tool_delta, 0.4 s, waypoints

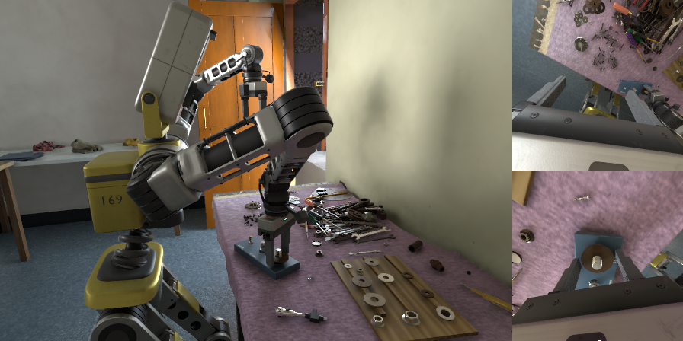R 42 430 754, 0 100 0, -59 0 -81, 64. L -11 100 1111, 0 100 0, 50 0 -87, 110. Base. Camera 472, -1 25 97, 100 4 0

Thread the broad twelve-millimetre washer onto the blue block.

R500500489500500500499 L499500499 B499500500
